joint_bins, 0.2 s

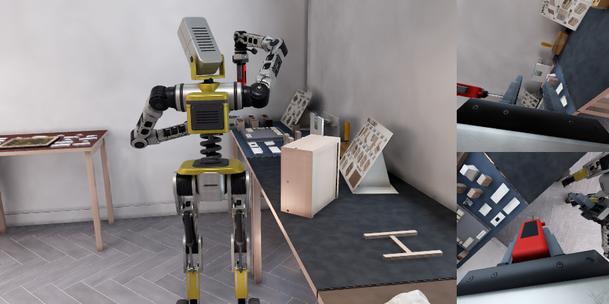R joints 136 23 -115 70 -50 100 152, 475 -151 1271, 1 0 -100, -94 35 -1, 42. L joints 34 33 -80 134 -24 -27 -28, 292 -105 1053, 40 -92 1, 0 -1 -100, 44. Torso joints 463. Base. Camera -1766 -128 1432, 97 3 -25, 2 -100 -3

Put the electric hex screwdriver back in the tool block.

125 126 127 123 128 129 127 74 129 128 129 126 130 130 129 101 128 145 128 124
